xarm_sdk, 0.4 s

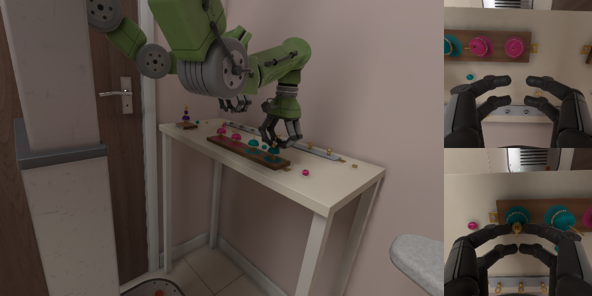R 403 -148 50, 0 0 -100, 1 100 0, 15, tips 19 -16 130, 18 14 131, -18 8 130, -18 -8 130. L 446 101 104, 0 0 -100, 1 100 0, 21, tips 18 19 130, 18 -18 130, -18 -18 130, -18 18 130. Base. Camera -159 -523 257, 63 70 -32, 76 -65 7
right.set_servo_cartesian([403.4, -147.7, 49.7, 179.9, -0.1, 179.5])
right.set_gripper_position(98)
right.move_thumb(18.6, -16.1, 130.2)
right.move_index(18.4, 14.4, 130.7)
right.move_middle(-18.4, 8.4, 129.8)
right.move_ring(-18.4, -8.4, 129.8)
left.set_servo_cartesian([446.4, 101.1, 104.3, -179.9, 0.1, 179.7])
left.set_gripper_position(143)
left.move_thumb(18.5, 19.0, 130.5)
left.move_index(18.4, -18.2, 130.2)
left.move_middle(-18.4, -18.2, 130.1)
left.move_ring(-18.4, 18.1, 130.4)
base.move(0.0, 0.0, 0.0)

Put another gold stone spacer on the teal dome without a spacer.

right.set_servo_cartesian([405.9, -149.4, 64.8, 179.9, -0.1, 179.5])
right.set_gripper_position(149)
right.move_thumb(18.6, -18.8, 131.2)
right.move_index(18.4, 18.4, 130.7)
right.move_middle(-18.4, 18.0, 130.3)
right.move_ring(-18.4, -17.9, 130.3)
left.set_servo_cartesian([446.5, 101.1, 104.3, -179.9, 0.1, 179.7])
left.set_gripper_position(144)
left.move_thumb(18.5, 18.5, 129.7)
left.move_index(18.4, -18.5, 130.3)
left.move_middle(-18.4, -18.5, 130.3)
left.move_ring(-18.4, 18.3, 130.5)
